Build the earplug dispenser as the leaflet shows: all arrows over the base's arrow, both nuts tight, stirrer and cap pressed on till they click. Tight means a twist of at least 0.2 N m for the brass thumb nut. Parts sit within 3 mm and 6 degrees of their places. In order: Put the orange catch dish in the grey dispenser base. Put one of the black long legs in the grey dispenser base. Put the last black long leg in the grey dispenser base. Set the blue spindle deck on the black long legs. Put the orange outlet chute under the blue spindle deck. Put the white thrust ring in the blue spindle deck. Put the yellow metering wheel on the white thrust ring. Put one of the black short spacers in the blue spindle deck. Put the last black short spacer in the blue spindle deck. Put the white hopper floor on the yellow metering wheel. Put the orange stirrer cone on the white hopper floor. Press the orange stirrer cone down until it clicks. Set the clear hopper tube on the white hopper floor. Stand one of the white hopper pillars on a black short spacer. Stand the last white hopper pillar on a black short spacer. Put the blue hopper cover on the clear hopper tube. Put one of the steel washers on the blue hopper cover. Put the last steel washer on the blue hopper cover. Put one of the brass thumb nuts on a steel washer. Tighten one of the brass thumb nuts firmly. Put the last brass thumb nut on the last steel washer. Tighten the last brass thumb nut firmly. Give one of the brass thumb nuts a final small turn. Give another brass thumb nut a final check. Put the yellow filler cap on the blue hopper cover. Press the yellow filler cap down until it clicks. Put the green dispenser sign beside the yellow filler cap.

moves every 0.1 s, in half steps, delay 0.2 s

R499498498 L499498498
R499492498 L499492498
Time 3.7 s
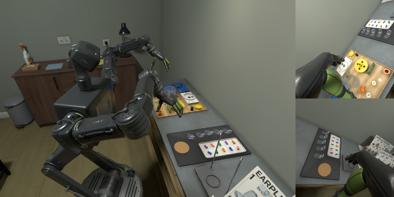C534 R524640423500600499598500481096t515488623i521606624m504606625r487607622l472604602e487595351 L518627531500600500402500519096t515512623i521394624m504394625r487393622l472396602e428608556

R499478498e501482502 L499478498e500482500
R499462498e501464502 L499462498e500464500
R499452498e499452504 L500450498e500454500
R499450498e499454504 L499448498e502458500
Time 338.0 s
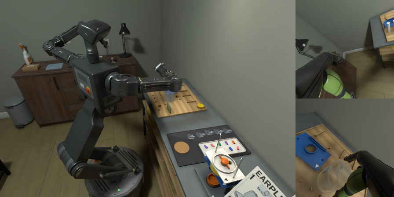C534 R542681553500600499594500535096t515488623i523602626m506606625r490540566l479539559e537625469 L394613618500600500427500432096t515512623i521394624m504394625r487393622l472396602e321594560

R498510498i500505498
hold
Ri501505498
hold
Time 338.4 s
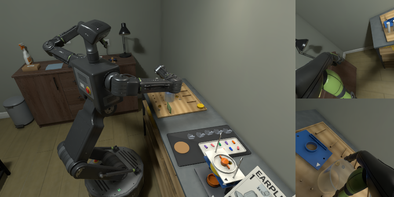C534 R542683553500600499594500535096t515488623i523603625m506606625r490540566l479539559e536626469 L394613618500600500427500432096t515512623i521394624m504394625r487393622l472396602e321594560

Rt500506501i501502499m500495500
Ri500501500
Rt500507501m500495500
Rt500502501i500501500m500495500
Rm500495500
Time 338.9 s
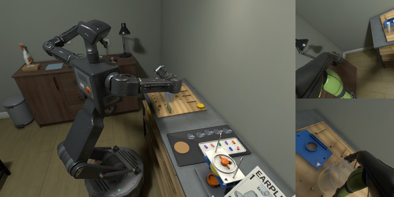C534 R542683553500600499593500536096t515491623i524604625m506601625r490540566l479539559e536626469 L393613617500600500427500432096t515512623i521394624m504394625r487393622l472396602e321594560

Ri500501500m500495500
Rt500503501i500499500m500499500
Rt500510502i500496501m500498500r500500499l500500499
Rt500515503i500493502m500495500r500500497l500500497
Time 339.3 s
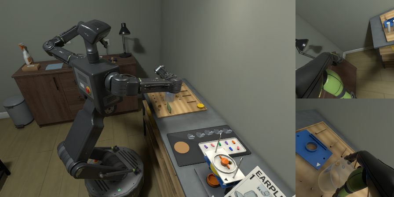C534 R542683553500600499594500535094t515492624i524604625m506598625r490540566l479539559e536626469 L394613618500600500427500432096t515512623i521394624m504394625r487393622l472396602e321594560

Rt500514502i500493502m500493500l501500497
Rt500512501i499493502m500490500r500500497
Ri499493502r500500497l501501497
Rt500510501
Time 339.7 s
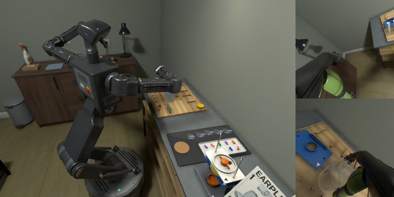C534 R542683553500600499594500535086t515498625i524601626m506597625r490540562l479539556e536626469 L393613618500600500427500432096t515512623i521394624m504394625r487393622l472396602e321594560

Rr500500497
Rt500511502r500500497l500500498
R499498496
R499494496
R500490498m500493500r499501498l500501498
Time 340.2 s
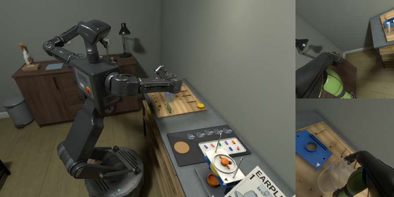C534 R542683553500600499593500535087t515496625i524601626m506596625r491540559l479540553e536626469 L394613618500600500427500432096t515512623i521394624m504394625r487393622l472396602e321594560

R502486498
R500484498
Rm501493500r500502499l500501499
R500494498
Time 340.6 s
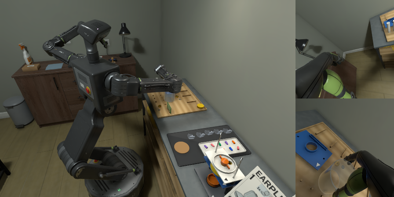C534 R542681553500600499593500536087t515496625i524601626m506596625r490541557l479541551e537626469 L394613618500600500427500432096t515512623i521394624m504394625r487393622l472396602e321594560

hold
hold
R502486498
R502474498e502482502
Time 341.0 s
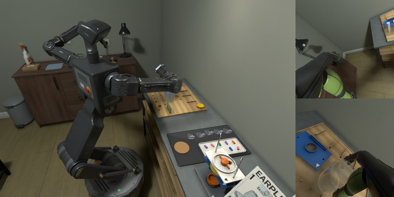C534 R542681553500600499593500536087t515496625i524601626m506596625r490542556l478542551e537625469 L393613618500600500427500432096t515512623i521394624m504394625r487393622l472396602e321594560

R502458498e504476499
R501444496e504472499
R502428489e507462493
R505416481
